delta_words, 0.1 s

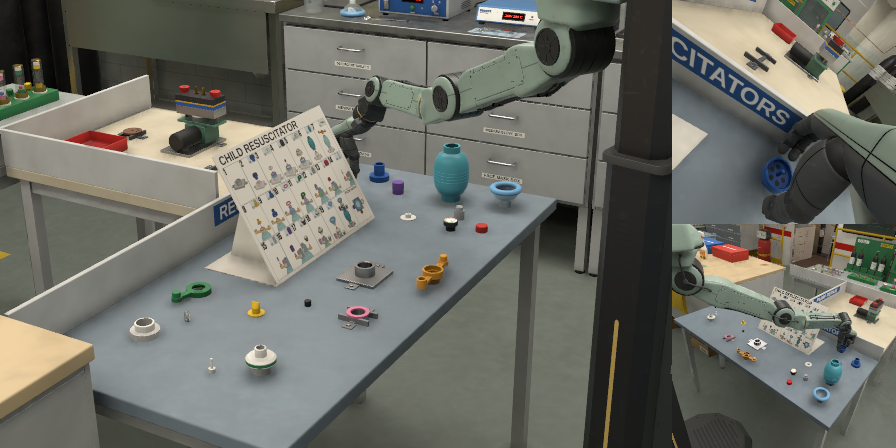R -11 948 2573, 0 100 0, -81 0 59, 64, tips 19 14 149, 30 97 150, 8 98 150, -14 48 80. Base. Camera 994, -1 39 92, 100 2 0

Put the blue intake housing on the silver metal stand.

R left 1 down 7 tipaway 0 open 1t500500500i500500500m500500500r500500499
